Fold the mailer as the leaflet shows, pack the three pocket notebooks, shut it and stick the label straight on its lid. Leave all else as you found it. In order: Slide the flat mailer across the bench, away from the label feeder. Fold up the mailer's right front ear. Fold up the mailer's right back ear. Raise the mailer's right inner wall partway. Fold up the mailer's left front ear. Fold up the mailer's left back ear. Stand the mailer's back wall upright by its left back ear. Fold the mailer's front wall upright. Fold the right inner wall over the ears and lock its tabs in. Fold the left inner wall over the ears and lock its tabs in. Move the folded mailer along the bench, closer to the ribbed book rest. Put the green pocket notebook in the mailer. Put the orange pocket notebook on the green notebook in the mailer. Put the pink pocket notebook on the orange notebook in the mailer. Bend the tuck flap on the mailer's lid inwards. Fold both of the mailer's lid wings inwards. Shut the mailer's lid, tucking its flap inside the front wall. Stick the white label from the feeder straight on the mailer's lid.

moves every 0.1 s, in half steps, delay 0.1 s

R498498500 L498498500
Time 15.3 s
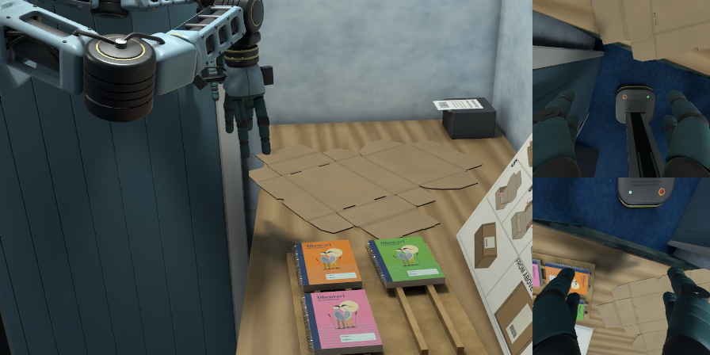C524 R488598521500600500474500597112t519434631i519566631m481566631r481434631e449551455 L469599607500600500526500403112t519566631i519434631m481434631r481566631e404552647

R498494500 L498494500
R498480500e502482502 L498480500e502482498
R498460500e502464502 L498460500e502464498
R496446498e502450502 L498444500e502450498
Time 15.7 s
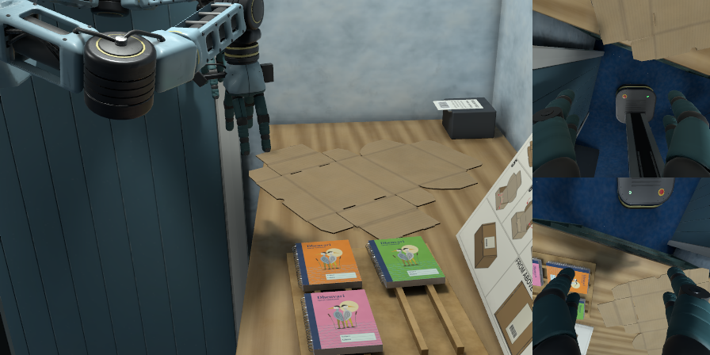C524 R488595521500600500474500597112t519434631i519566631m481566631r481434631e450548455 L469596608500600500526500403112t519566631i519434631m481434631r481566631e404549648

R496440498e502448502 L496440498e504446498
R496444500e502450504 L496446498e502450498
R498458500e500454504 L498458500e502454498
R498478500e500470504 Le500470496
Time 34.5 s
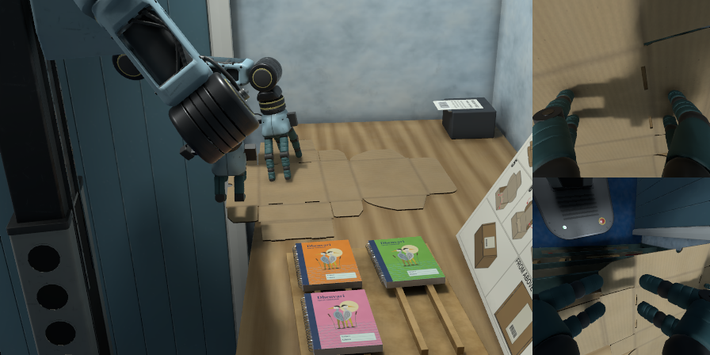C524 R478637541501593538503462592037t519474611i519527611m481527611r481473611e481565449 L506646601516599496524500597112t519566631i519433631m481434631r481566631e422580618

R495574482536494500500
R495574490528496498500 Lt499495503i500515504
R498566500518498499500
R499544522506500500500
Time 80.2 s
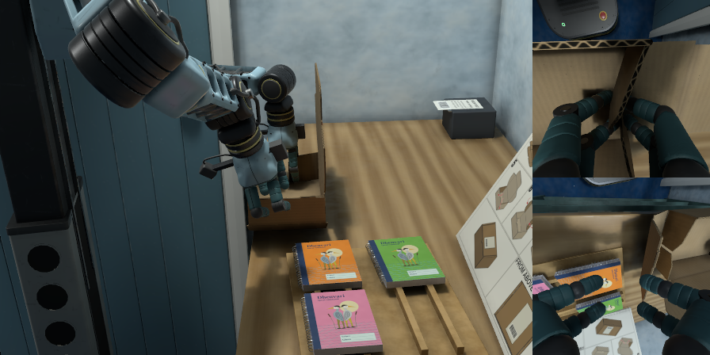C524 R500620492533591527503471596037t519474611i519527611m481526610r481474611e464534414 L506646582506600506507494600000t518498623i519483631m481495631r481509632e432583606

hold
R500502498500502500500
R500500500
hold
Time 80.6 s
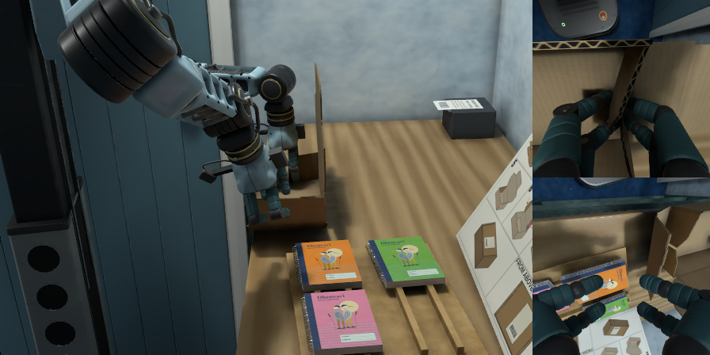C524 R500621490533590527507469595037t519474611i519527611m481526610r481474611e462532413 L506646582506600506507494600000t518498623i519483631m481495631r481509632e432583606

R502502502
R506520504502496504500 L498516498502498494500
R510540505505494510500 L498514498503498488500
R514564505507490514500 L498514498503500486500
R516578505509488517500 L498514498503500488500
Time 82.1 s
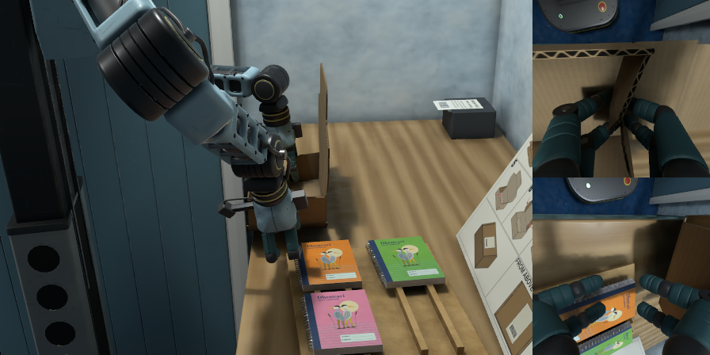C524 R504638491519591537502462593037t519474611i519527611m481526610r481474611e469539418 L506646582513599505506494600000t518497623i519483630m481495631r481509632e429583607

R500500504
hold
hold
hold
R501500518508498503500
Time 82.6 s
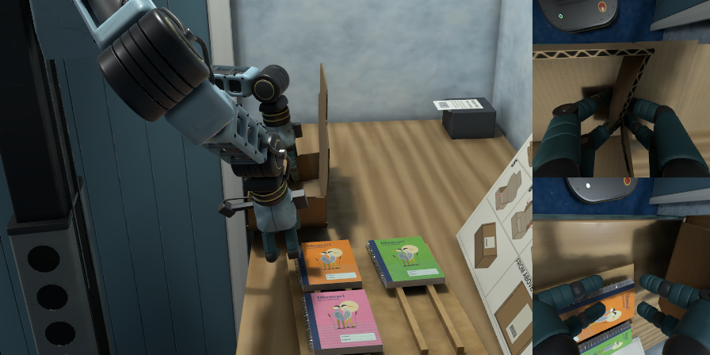C524 R504638492519591537502462593037t519474611i519527611m481526610r481474611e469539418 L506646582513599505506494600000t518497623i519483630m481495631r481509632e429583607

R503500538517498507500
R502498554523496508500
R502496562527494508500
R502494566529494508500
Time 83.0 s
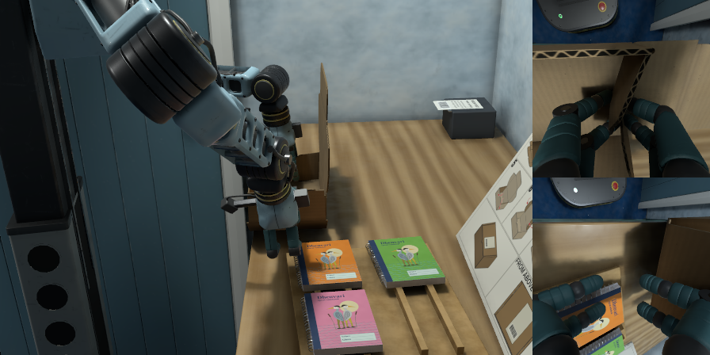C524 R504638499514588546502453588037t519474611i519527611m481526610r481474611e471541420 L506646582513599505506494600000t518497623i519483630m481495631r481509632e429583607

R502490566528496506500
R502486564526498504500
R502482564524500502500
R502480564520500501500
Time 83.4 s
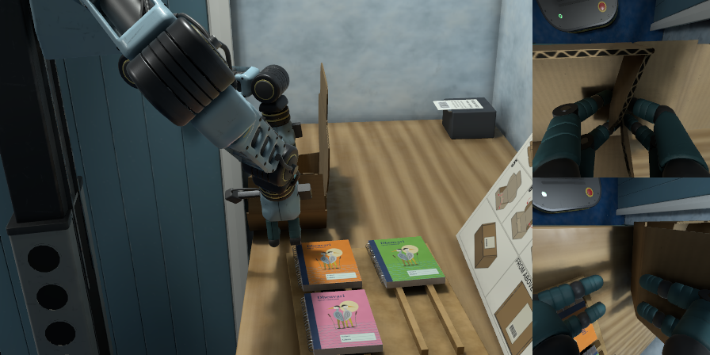C524 R504636511510579561502439579037t519474611i519527611m481526610r481474611e475543423 L506646582513599505506494600000t518497623i519483630m481495631r481509632e429583607

R500482566518500499500
R500486566514500499500
R500492564510500499500
R502498560506500500500
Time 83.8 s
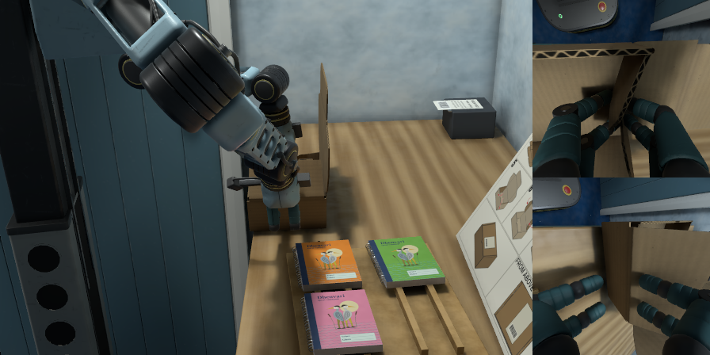C524 R504633522510572569501431572036t519474611i519526611m481526610r481474611e478546427 L506646582513599505506494600000t518497623i519483630m481495631r481509632e429583607

R502504554502500500500
R501508540490500501500i500501500
R500510528478500501500
R501510516468500500500i500502501
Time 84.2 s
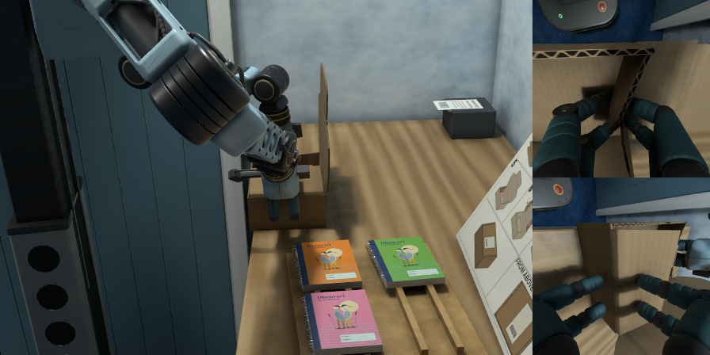C524 R504633531510573568501432573035t519474611i519525610m481526610r481474611e479552432 L506646582513599505506494600000t518497623i519483630m481495631r481509632e429583607

R501510510460502501500
R502510506456502499500i500502502
R504512504454502499500
R502516502452500499500i500503502
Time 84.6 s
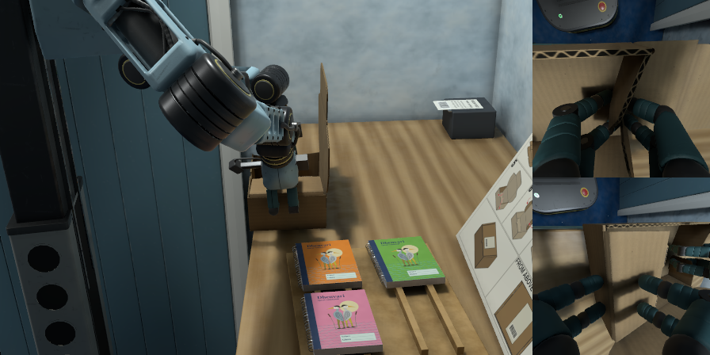C524 R504635532509587549502451587036t519474611i519526610m481526610r481474611e481556437 L506646582513599505506494600000t518497623i519483630m481495631r481509632e429583607

R502520498452500499500
R502524496452500501500
R502526494454500501500e533510568
R499528492460500503500
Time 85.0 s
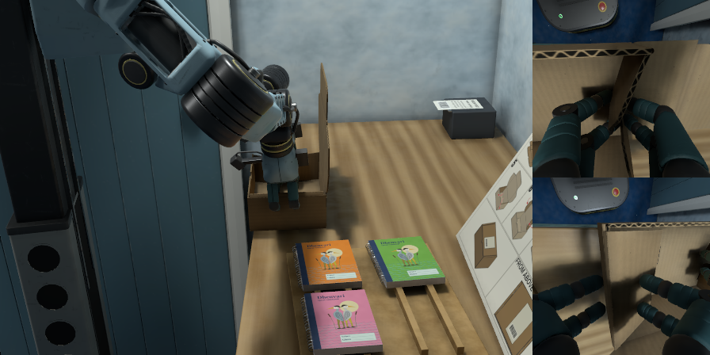C524 R504639532509597522502477597037t519474611i519527611m481526610r481474611e486559447 L506646582513599505506494600000t518497623i519483631m481495631r481509632e429583607

R499530490466500504500
R499532488474500506500
R501536488482500507500
R499534492491500511500
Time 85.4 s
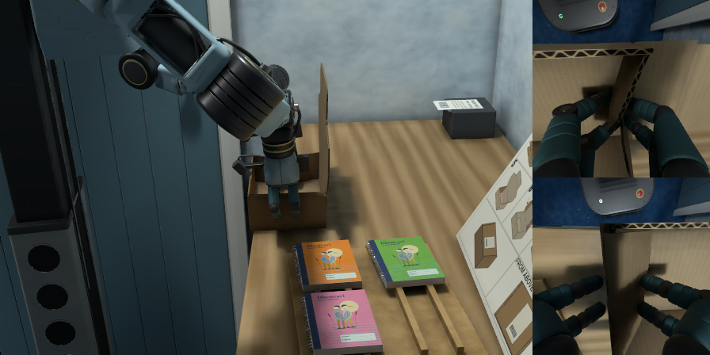C524 R504644529506600503502497600037t519474611i519527611m481526610r481474611e489561457 L506646582513599505506494600000t518497623i519483631m481495631r481509632e429583607

R500532496497500510500
R500522496499500508500i500501500
Rm500501501
hold
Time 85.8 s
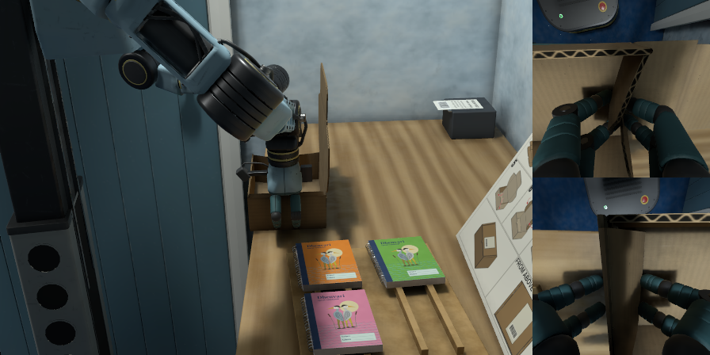C524 R504649529501600500502500600037t519474611i519527611m481526610r481474611e489562461 L506646582513599505506494600000t518497623i519483631m481495631r481509632e429583607

hold
R500504496502500500500t500505498m500500501r500504498
R500504496506500500500t500511498i500501500m500499500r500510498
R502504496510500499500t500510499i500500501m500499500r500510499
R500502496512500501500t500499499i500496498m500496498r500501499
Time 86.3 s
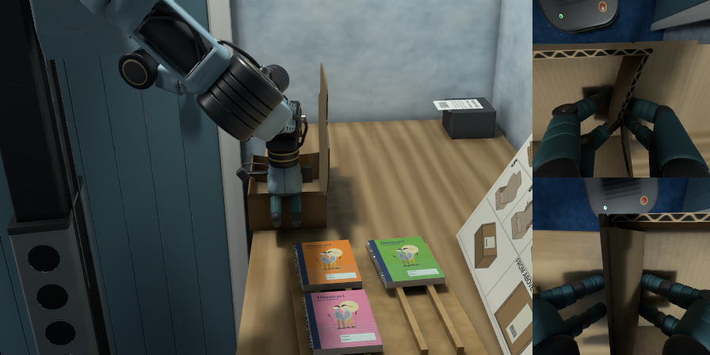C524 R504649529500600502502498600032t519479609i519527611m481526611r481477610e489562460 L506646582513599505506494600000t518497623i519483631m481495631r481509632e429583607

R500502496516500501500t500500497i500487494m500488494r500505496
R500500496518500501500t500506493i500479487m500479487r500512490
R502500496520500499500t500511490i500475481m500476482r500517485
R502498494520500499500t500509492i500481485m500481485r500514488 L498516500
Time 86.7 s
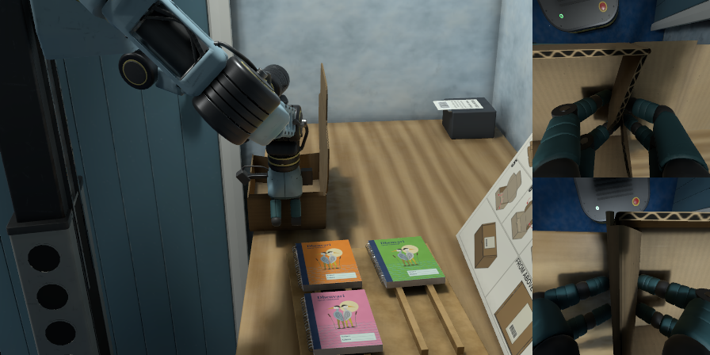C524 R504649529500599510502490599022t519483607i519521609m481520608r481484606e488562456 L506646582513599505506494600000t518497623i519482631m481495631r481509632e429584607

R500494496518500499500t500512492i500484487m500483487r500515490
R500492498516500499500t500509494i500490492m500489492r500510496
R500492500512500499500t500505496i500493494m500492494r500506499
R500494502510498499500t500501499i500496497m500495496r500501503
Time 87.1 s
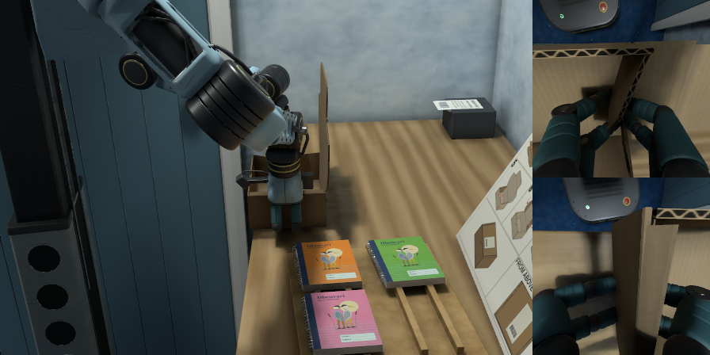C524 R504649529501598521503479598006t519490605i519513606m481513606r481491602e486562451 L506645581513599505506494600000t518497623i519482630m481495631r481509632e429583607

Rt500498501i500499499m500498498r500498505
Rt500497501i500501499m500500499r500496505
Ri500502499m500501499r500495504
Rt500498500i500503500m500502499
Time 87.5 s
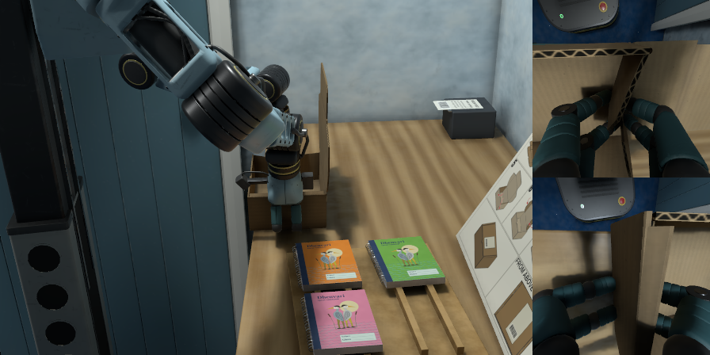C524 R504649529501597524502476597011t519487607i519514607m481514607r481487607e485562450 L506646582513599505506494600000t518496623i519482631m481495631r481509632e428583607

Rm500500499r500500499
Rt500502499i500498498m500497497r500503497
Rt500504498i500493495m500493495r500507495
R500500500502500500500t500505497i500490494m500490494r500508494
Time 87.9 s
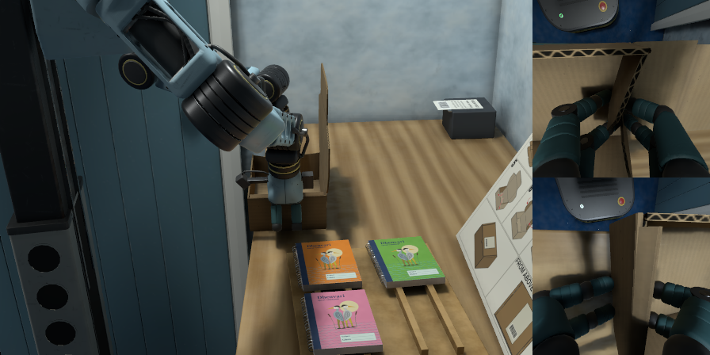C524 R504648529501597524502476597014t519486606i519517607m481516607r481486606e485562450 L506646582513599505506494600000t518496623i519482631m481495631r481509632e428583607

R500498498508500501500i500493495m500492495r500506496
R500498498514500501500t500505498i500494497m500493496r500506497
R498496496522500501500t500503500i500497499m500496498r500504500
R498496496528500500500t500501501i500498500m500498499r500501501
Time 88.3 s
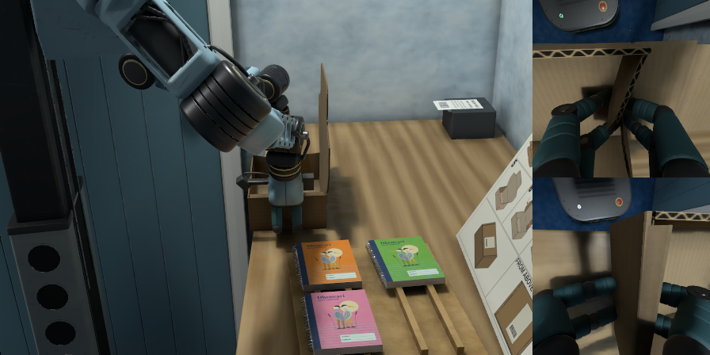C524 R504649529500596528502472596008t519489606i519513606m481513606r481489605e485561449 L506646582513599505506494600000t518496623i519482631m481495631r481509632e428584607

R500496496528500498500t500499501i500499500m500499499r500499502
R500498496524500498500t500498501i500500499m500499499r500498502
R500504494t500498501i500500499m500499499r500497502
R500510494508500499500i500500499m500500499
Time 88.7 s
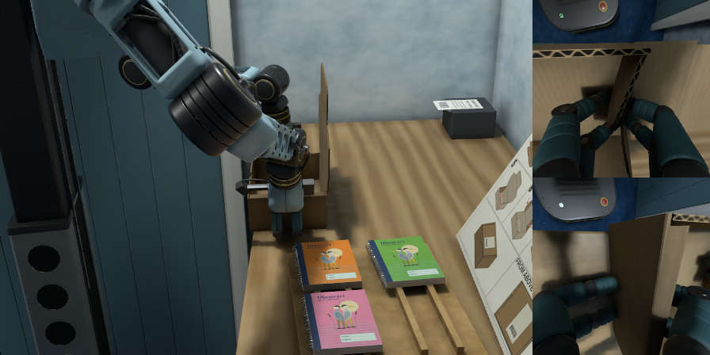C524 R504648529501591542502458591011t519488607i519516609m481515609r481489606e482561443 L506646582513599505506494600000t518496623i519482631m481495631r481509632e428583607

R500514494t500499501i500500499r500498501
R500518494t500498501i500498500m500498500r500498501
R499520492494500500500t500498501i500497500
R497520488488500501500t500498501i500496500m500497500r500499501
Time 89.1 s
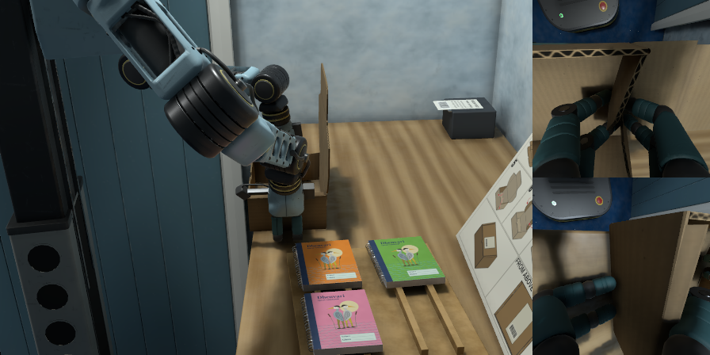C524 R504649529501589546501454589015t519487608i519518609m481517609r481486608e481561443 L506646582513599505506494600000t518496623i519482631m481495631r481509632e429583607

R497522486482500501500i500496500m500496500
R499526484480500501500i500496500
R499528484480500501500i500496500
R499526486482502501500
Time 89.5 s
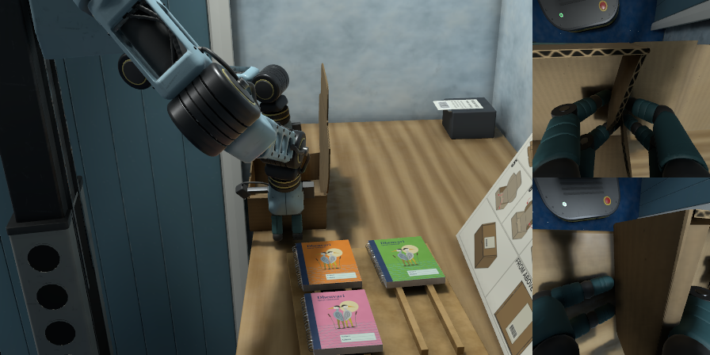C524 R504650528501593537501463593015t519485609i519516610m481516610r481485609e482561445 L506645582513599505506494600000t518496623i519481631m481495631r481509632e429583607

R499524486
R499524488492500501500i500495498m500496498
hold
Ri500494497m500495497
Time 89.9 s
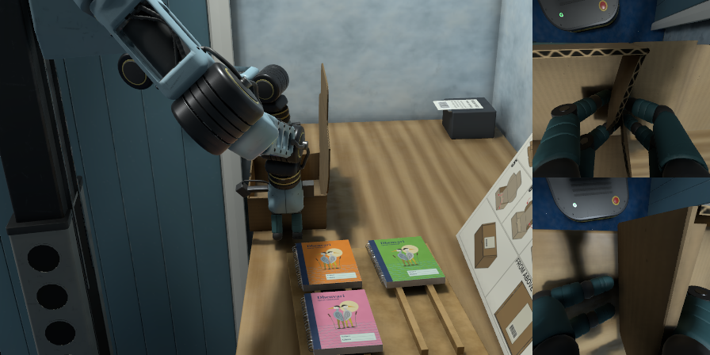C524 R504651527501595531502469595016t519485609i519517611m481517611r481485609e483562447 L506645582513599505506494600000t518496623i519481631m481495631r481509632e429583607

hold
Ri500494496m500495497
R497522490m500495497 L498510500
R497522492496500502500i500494496m500494497 L498502500
R498522494i500494496 L498494500
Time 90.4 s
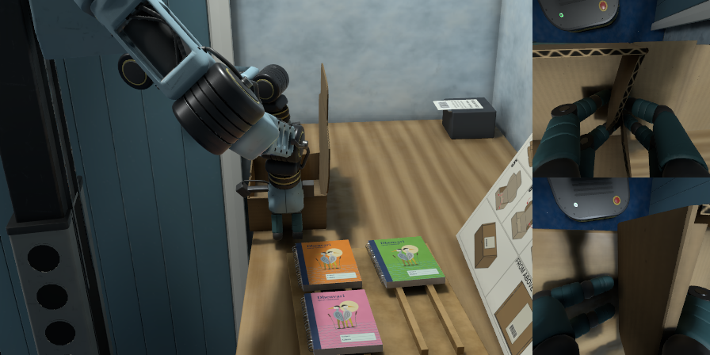C524 R504651528501595530502470595015t519485609i519516610m481516610r481485609e483562447 L506645582513599505506494600000t518496622i519481631m481495631r481509632e429584607

R498520494494500500500 L498488498
L500488498i500510499
Ri500498499 Lt500491493
Ri500499500m500500499 Lt500492494
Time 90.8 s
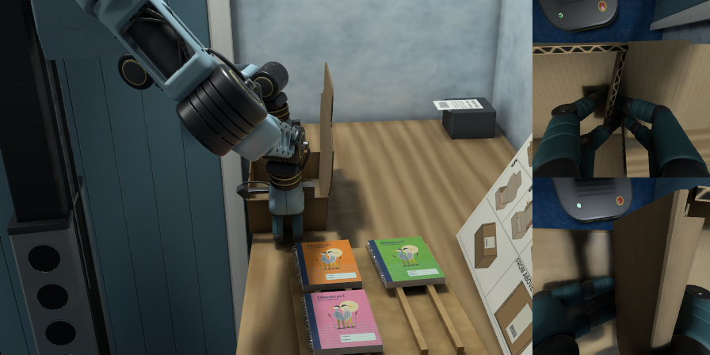C524 R504652527501596527502473596009t519486607i519511607m481511607r481487607e483563448 L506644582513599506506494600000t518493621i519477633m481494631r481508632e428584607

Rt500498503i500500501m500501500r500498503
Ri500501501r500497503
Rt500497503i500501501m500502501 Lt500492493i500507500
Rt500497503i500501501m500502501 Lt500501501i500500502m500504499r500493498
R498510498t500496504i500502502r500496504 Lt500526513i500484503m500480505r500517504
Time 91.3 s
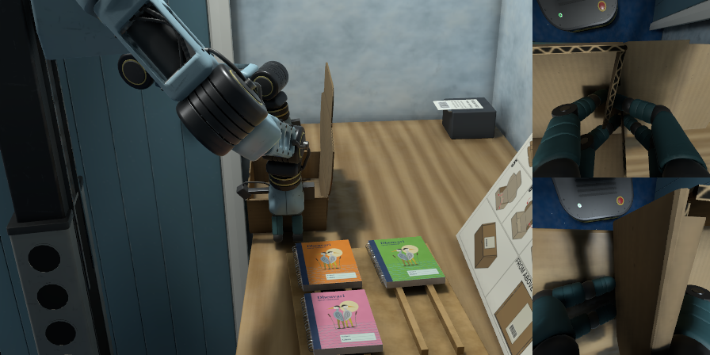C524 R504652527501596527502473596009t519487607i519512608m481513608r481487607e483562448 L506643582513599506506493600000t518493621i519477634m481494631r481508632e428583607

Rm500502501 Lt501555515i500467500m500454504r500543503
Ri500502501m500502501r500495504 L500500498502500498500t500563508i500460496m500444499r500555499
Rt500495504m500502501r500495504 Lt500547498i500470495m500456495r500543495
Rt500495504i500502500 Lt500525494m500476494
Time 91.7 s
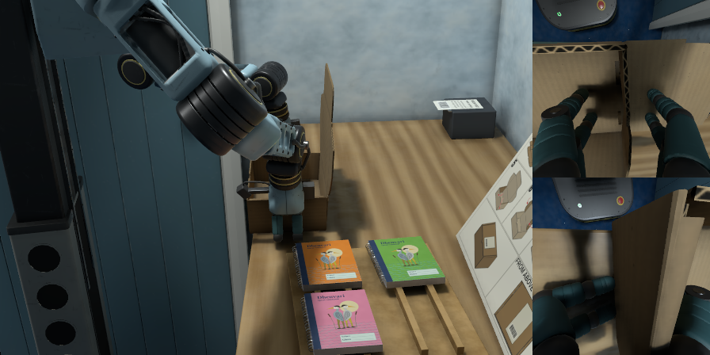C524 R504652527501596527502473596011t519487608i519514609m481515609r481487608e483562449 L506643582514599507505493600089t518550636i519445634m481450636r481550636e428583607

Rt500495505m500501501r500494505
Rt500494505
Lt500501500
R498510496t499488505i500506500m500506500r500487504 Lt500494500i500505499m500506500r500494500
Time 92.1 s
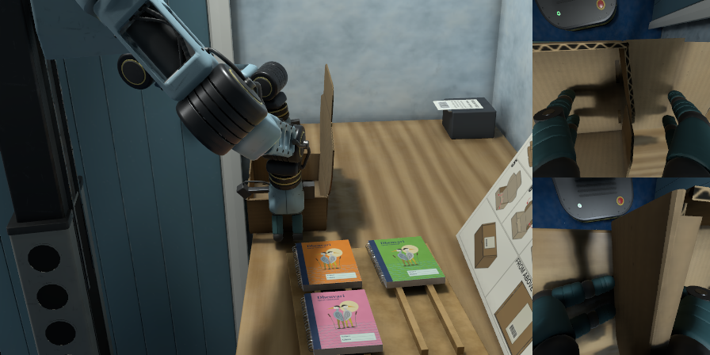C524 R504652527501596527502473596013t519486608i519516609m481516610r481486608e483562449 L506643582515599507505492600112t518566631i519434631m481434631r481565631e428583607

R498500498504500500500t499476508i500518505m500517505r500475508 L498494500t500487500i500512499m500512500r500488500
R498488500t501459517i500533519m500532519r500455519 L498484500t500488500i500511500m500512500r500488500
R498478496498502500500t504448518i500533520m500533520r500445517e508488493 L500474498t500489500i500512500m500511500r500489500
R497482488490500501500t504446511i500535514m500536514r500441508 L500468498t500488498i500512500m500511500r500489500
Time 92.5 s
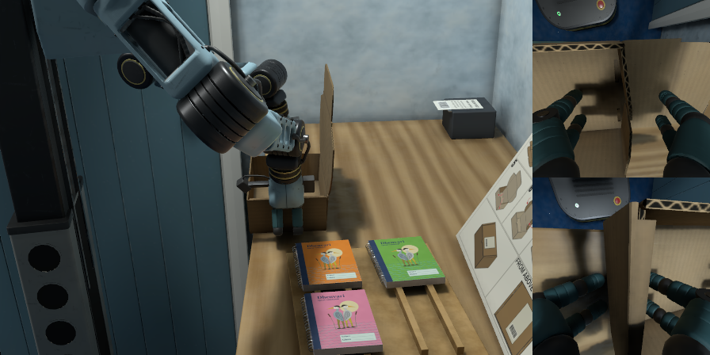C524 R504648529501596529501471596051t519470619i519538622m481537622r481471620e484562448 L506642582515599507505493600093t518554631i519445631m481446631r481554631e428583607

R497500482490500503500t503458503r500451499 L502462496t500488494i500511497m500511496r500488495
R497514482494500502500t502470496m500513501 L504456494t500486487i500511490m500511491r500489490
R499514486498500500500t501481492r500497499 L504450494t500484483i500515484m500515484r500483482
R497500492498500498500r500510505 L502446498t500488486i500515484m500515484r500486484
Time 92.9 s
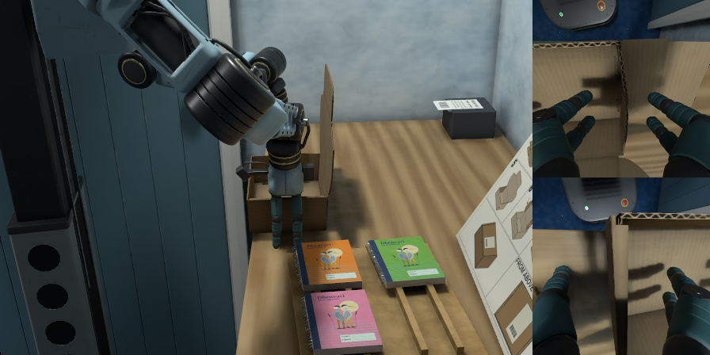C524 R504645528500598520502480598112t522428629i519566631m481566631r481421625e486560449 L506635582515599507505492600061t518536622i519459626m481459626r481540625e428583608

R496490496496500496500t499496498r500513506 L496444504t500495494i500512488m500512488r500489489
R496486502492500497500t497502501r500512505 L495448512496500502500t500498497i500505494m500505494r500496495
R498484506490500495500t497509504r500507502 L496458526492498503500t500500499i500501499m500501499r500500499e501498508
R499486510487500493500t498511504r500502500 L499468540488498503500t500496498i500505498m500505498r500495498e497496512
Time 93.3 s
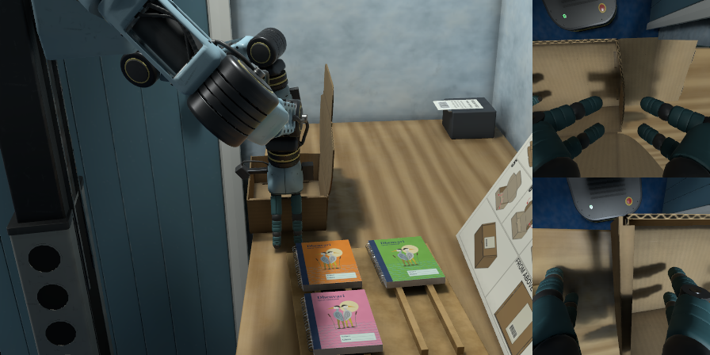C524 R504643527502599516502484599112t520424627i519566631m481566631r481434631e487560449 L506625583514599506505494600039t519527612i519472612m481472612r481527612e429583609

R499486510487500491500t499508503 L499480548484498505500t500499500i500501499m500501499r500499499
R499488510487500491500 L500490554484498505500t500496498i500506497m500506497r500494497
R499486510487500491500r500499500 L498496556484498505500t500501500i500499499m500499499r500501500
R499488510487502491500 L498500556484498505500
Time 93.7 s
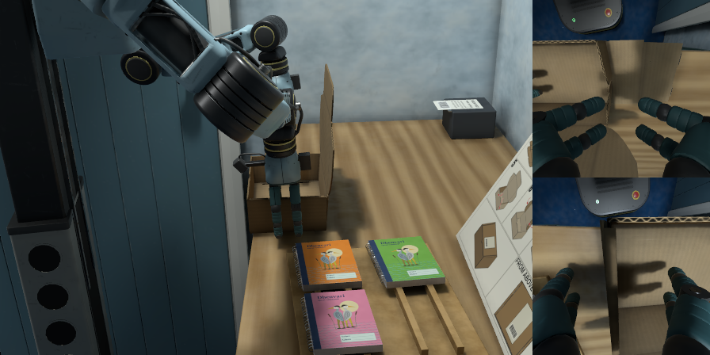C524 R505641529507599508501492600112t519434631i519566631m481566631r481434631e488560453 L506622592511599496504503600032t519524610i519476611m481476611r481524610e427582613

R501488510489502491500 L498506554486498505500
R501490508491500493500 L498514552488498507500
R498492506492500495500 L499524548492498507500
R498494504494500496500 L499530544496498506500
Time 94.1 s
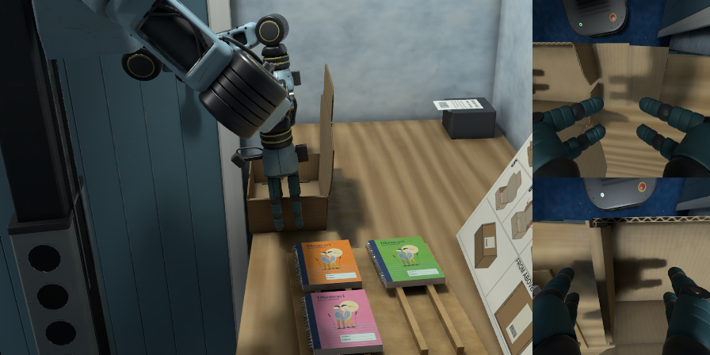C524 R505639530512599502502498600112t519434631i519566631m481566631r481434631e490560457 L506623601507599488503512599036t519526611i519474611m481474611r481526611e426581617

R498494502494500496500 L499536540498500506500
R498496502 L498538536500500506500
R498506500498500498500 L498538532502500506500
R498516500 L498536528e510500499
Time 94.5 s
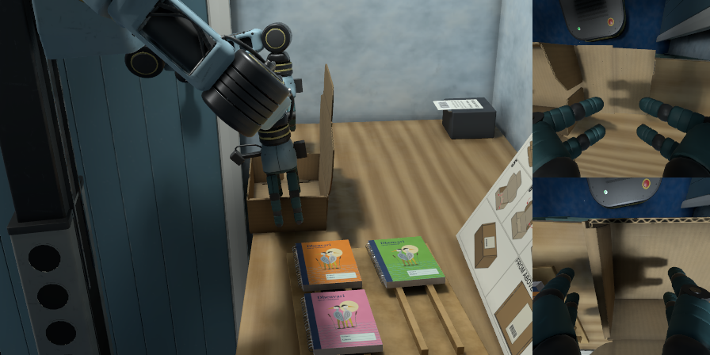C524 R505638531514599498502501600112t519434631i519566631m481566631r481434631e491560459 L506630609503599486502514599036t519526611i519474611m481474611r481526611e427580619

R498522498 L500532524502502504500
R498522498 L497526520502502504500
R498522498 L499518516
R498522500 L499514512502500502500
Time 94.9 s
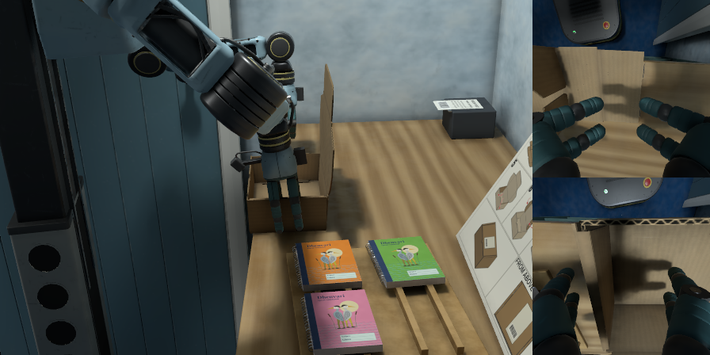C524 R505642531514599498502502600112t519434631i519566631m481566631r481434631e490562460 L506635613500599487502513599036t519526611i519474611m481474611r481526611e429579620

R498522500
R498522498
R498522498
R498522498
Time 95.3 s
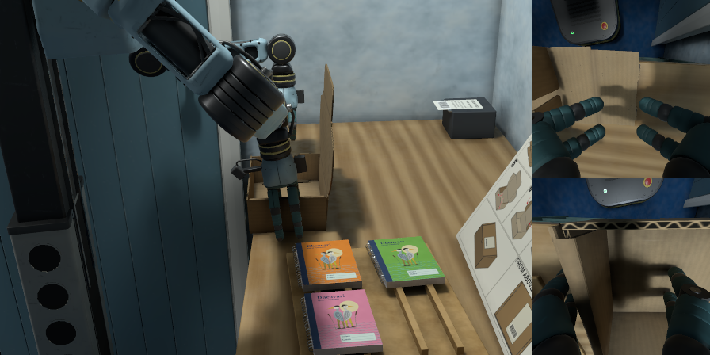C524 R505646531514599498502502600112t519434631i519566631m481566631r481434631e489563461 L506637615500599488502512599036t519526611i519474611m481474611r481526611e430579620

R498516498
hold
Ri500498501
Ri500497502
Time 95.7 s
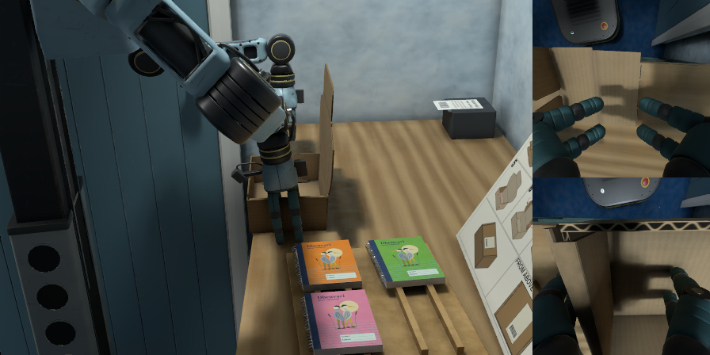C524 R505647531513599501502499600112t519434631i519568630m481566631r481434631e488563461 L506637614500599488502512599036t519526611i519474611m481474611r481526611e430579620

hold
Ri500496502
Rt499501501
hold
Ri500496502
Ri500496502
Ri500495502 L498498500
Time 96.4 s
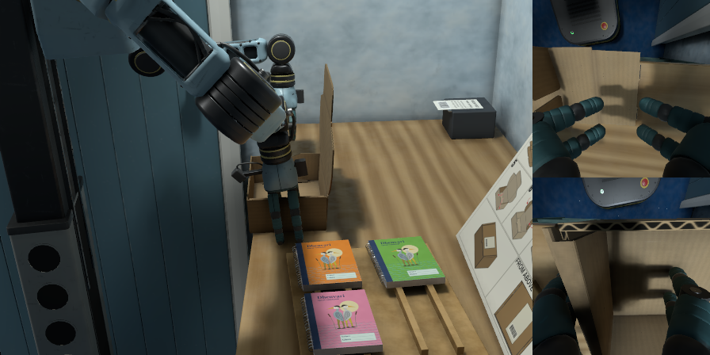C524 R505647531513599501502499600112t518433631i519567631m481566631r481434631e488563461 L506637614500599488502512599036t519526611i519474611m481474611r481526611e430579620

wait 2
Ri500495502
L500514502
Rt500502500i500494502 L500538506
L501556508500502500500
L500562506
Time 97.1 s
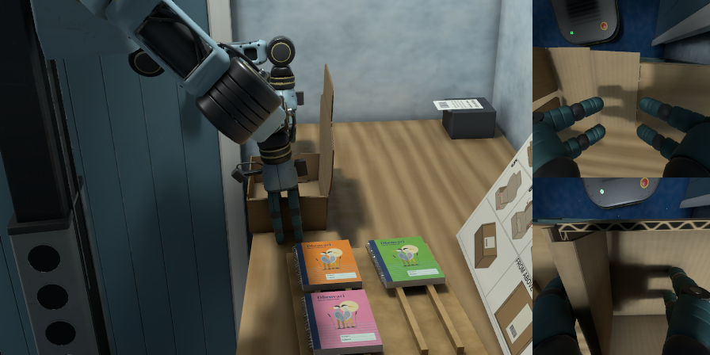C524 R505647531513599501502499600112t518433631i519567631m481566631r481434631e488563461 L506639615500599488502512599036t519526611i519474611m481474611r481526611e430579620

Rt501502501 L500556502
L500548498
Ri500493503 L500532494
L499516488
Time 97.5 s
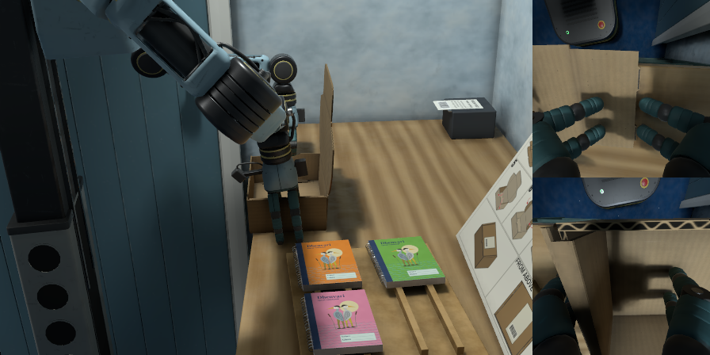C524 R505647531513599501502499600112t519434631i519567630m481566631r481434631e488563461 L506650615499599488503512599036t519526611i519474611m481474611r481526611e432580619

L499506484
Rt500502501 L497504480
L497498482
Ri500492503 L497488484
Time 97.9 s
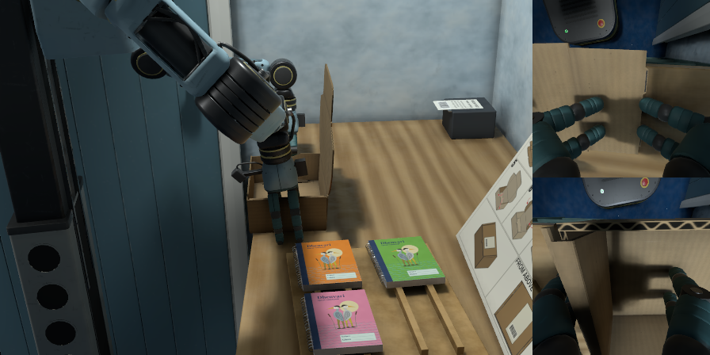C524 R505647531513599501502499600112t519434631i519567631m481566631r481434631e488563461 L506651614500599489503511599036t519526611i519474611m481474611r481527611e432580618

Ri500493503 L497478486
Rt500503501 L499470488
L499462482t500498499i500502499m500502499r500497499
L498452474t500495498i500506498m500506498r500493497e494504494
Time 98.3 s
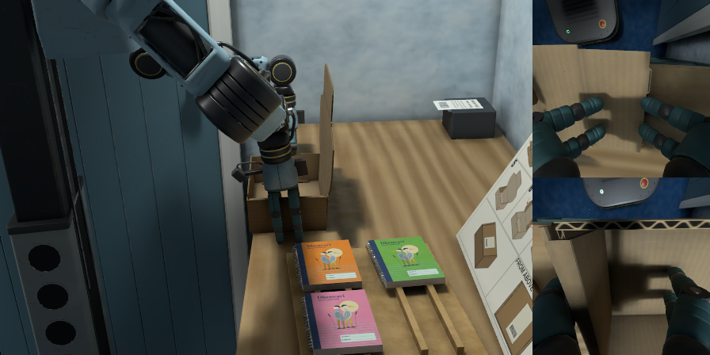C524 R505647531513599501502498600112t519434631i519566631m481566631r481434631e488563460 L506648613500599489503511599038t519528612i519474611m481474611r481528613e431580618

L497446462494500500500t500492497i500510496m500510496r500489495e495504490
L499448450490500501500t500493497i500507497m500507497r500490496e497506486
L498458440484500501500t500497499i500500499m500500499r500494498
Rt500501501 L497468430482502501500i500497501m500497501r500496499
